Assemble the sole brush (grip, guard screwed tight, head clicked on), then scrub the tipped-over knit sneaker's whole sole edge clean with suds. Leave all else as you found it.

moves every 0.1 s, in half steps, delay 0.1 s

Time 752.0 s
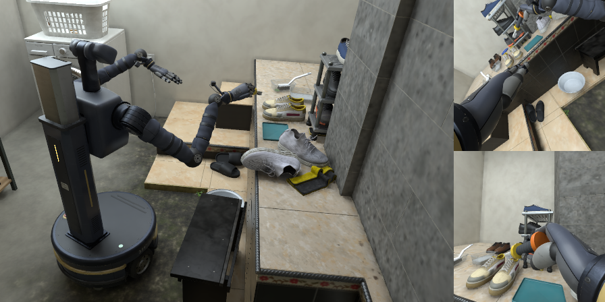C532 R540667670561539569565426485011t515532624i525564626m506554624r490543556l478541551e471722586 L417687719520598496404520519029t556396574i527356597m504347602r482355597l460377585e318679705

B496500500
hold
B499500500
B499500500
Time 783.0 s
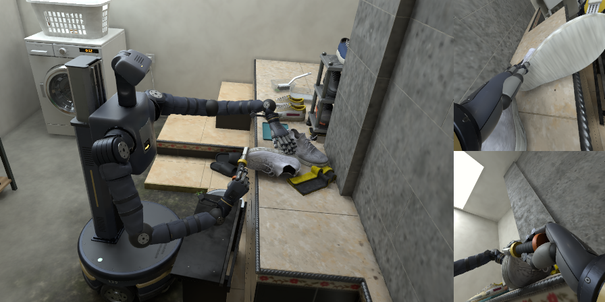C532 R527708543532473591540417461011t517533624i525564626m507554624r490543556l478541551e434739475 L573712598508598483458519589029t556396574i527357597m504347602r482355597l460377585e490688656

R490532502503508466500
R492532504503508466500 L498520506
R496532504503508466500
R498532506503508468500
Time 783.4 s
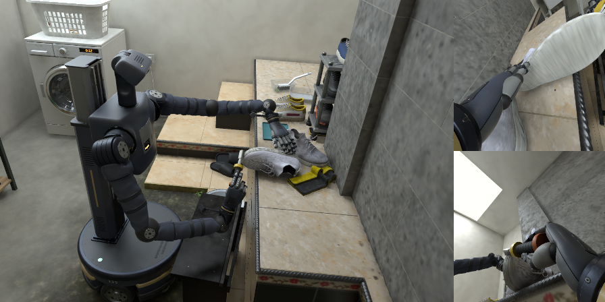C532 R524714543530461587515412456011t516533624i525564626m507554624r490543556l478541551e438740483 L573712598508598482458519589029t556396574i527357597m504347602r482355597l460377585e490688656

R498532506503508472500
R500532506503508474500
R502532508503506478500 Li502516514
R504528508503504482500
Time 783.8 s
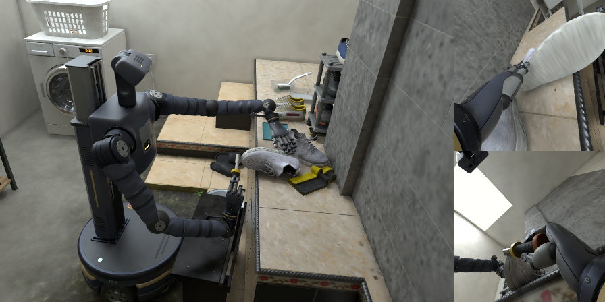C532 R523721543525452584493413452011t516533624i525564626m507554624r490543556l478541551e446738493 L573712598508598482458519589029t556396574i527357597m504347602r482355597l460377585e490688656

R506522508500504486500
R506514506498502492500
Li501516514
R502500500500500500500t505529488i495471487m499500500
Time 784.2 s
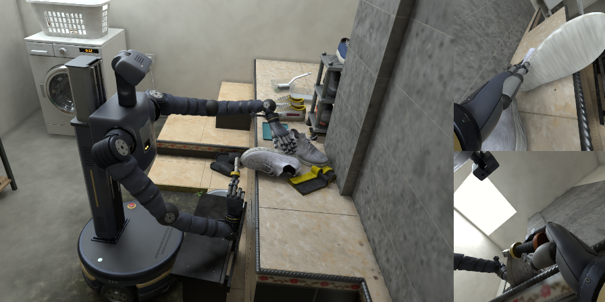C532 R523725545522449583484414451011t516533624i525564626m507554624r490543556l478541551e454734500 L573712598508598482458519589029t556396574i527357597m504347602r482355597l460377585e490688656

R502500500t504521492i495475490m500503501l500501500
Ri496475490
Ri498475490
Rm500501501
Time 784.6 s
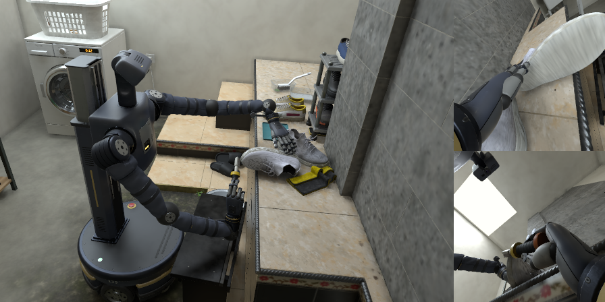C532 R523725545522449583484414451012t516532624i524564626m506555624r490543556l478542551e454734500 L573712598508598482458519589029t556396574i527357597m504347602r482355597l460377585e490688656

hold
Li501515514
Rt506522492i493476490m500499499
hold
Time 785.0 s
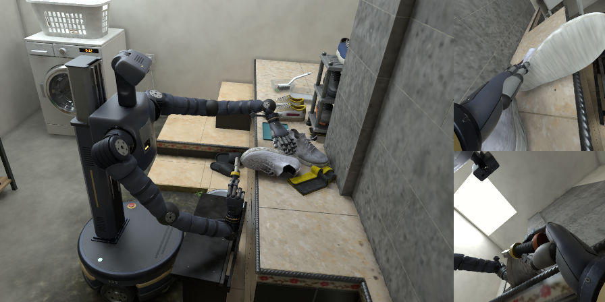C532 R523725545522449583484414451012t515532624i527563626m506556625r490543556l478542551e454734500 L573712598508598482458519589029t556396574i527357597m504347602r482355597l460377585e490688656

R502500496t507522492i492475489m499491494
R500498494500500502500t507524491
R498498492t508525490i491475488
R498498492500500504500t509526490i489475488m500499500
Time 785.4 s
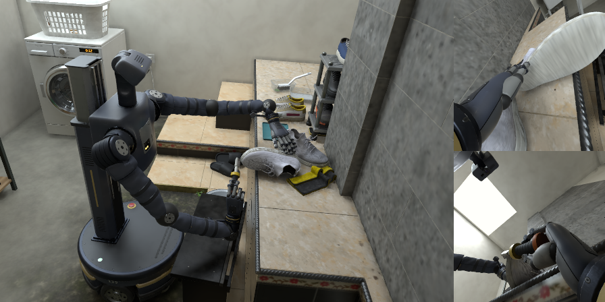C532 R523724544522449583485414451008t514532624i530561625m505548620r490543556l478542551e454734499 L573712598508598483458519589029t556396574i527356596m504347602r482355597l460377585e490688656

R502492494498500508500t510527489 Li500516515
R504486494498500510500t505524491i497475489m501504502
R504480496500498514500t503523492i495476490m501505502 Li500517515
R506476496499496518500
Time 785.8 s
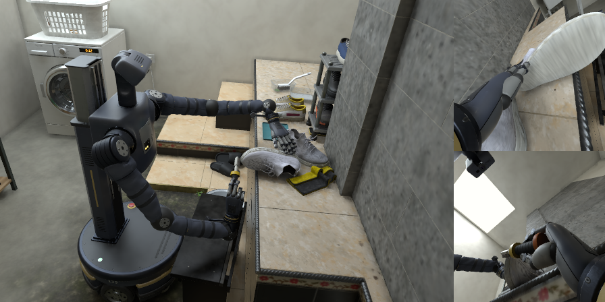C532 R523722542525451584490413452010t518531624i527563626m505549621r490543556l478542551e450736495 L573712598508598483458519589029t556396574i527356597m504347602r482355597l460377585e490688656

R506476496497496520500t504525490i494475489m500501500
R508474494495496524500t504528488i497473488m500498499
R508474494495496526500t504531486i498472487m500497498
R508474496497494528500t502532486i499472487
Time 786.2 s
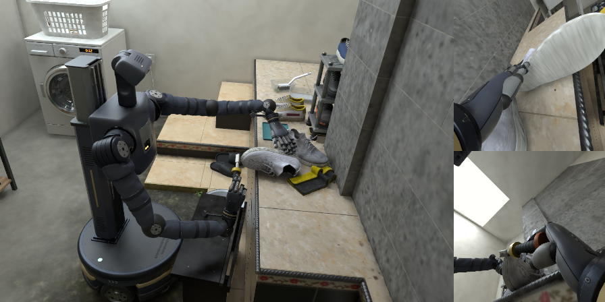C532 R524716541528458586506411455009t519532624i521563626m506549621r490543555l478542551e443739488 L573712598508598482458520589029t556396574i526357597m504347602r482355597l460377585e490688656

R508476500497494530500t502534485i497469486m500496499
R510476500495494530500t502533486m499493497 Li501515513
R512476500495494530500
R512476500495494530500
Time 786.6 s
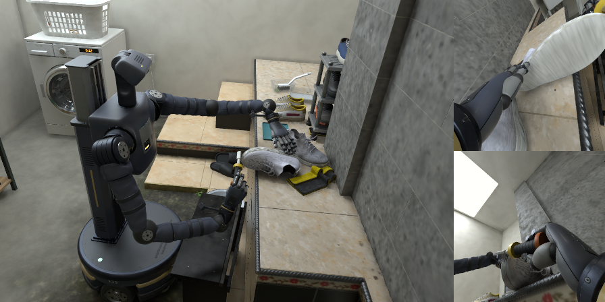C532 R526711541531467589527413459005t516533624i524562626m505543618r490543556l478542551e436740481 L573712598508598482458520589029t556396574i526357597m504347602r482355597l460377585e490688656

R512480500495494528500 Li502515513
R510484500495496522500
R506482498498498514500
R502476494498500512500t506533486m500500501 Li502515514
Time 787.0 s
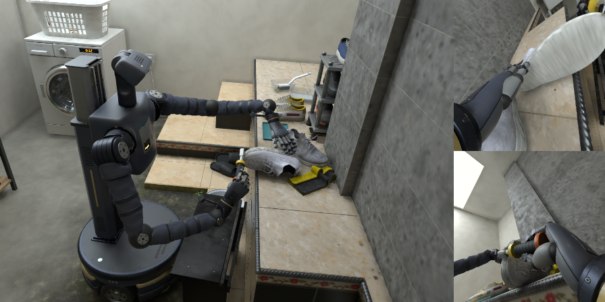C532 R528707541532476592545418463004t515533624i524562626m505541617r490543556l478542551e434739474 L573712598508598482458519589029t556396574i527357597m504347602r482355597l460377585e490688656

R504466492498498516500
R510458494495496520500t509533485
R528456497493492528500
R544458499493488538500
